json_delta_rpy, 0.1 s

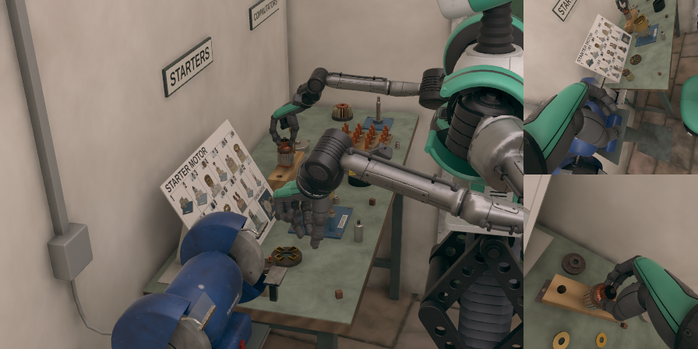R 568 -455 143, -1 0 -100, 98 -17 -1, 20, tips 15 30 124, 23 65 125, 6 64 125, -10 42 56, -22 42 51. L 273 370 343, 0 -1 -100, -64 77 -1, 24, tips 15 -27 124, 23 -67 125, 6 -66 125, -10 -41 66, -21 -39 60. Base. Camera 3 1356 956, 30 -85 -44, -95 -31 -5

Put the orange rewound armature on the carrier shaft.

{"right": {"position": {"x": -1.0, "y": 2.4, "z": 15.9}, "rotation": {"roll": 0.1, "pitch": -0.2, "yaw": 0.5}, "grip": 0.05}, "left": {"grip": 0.26}}
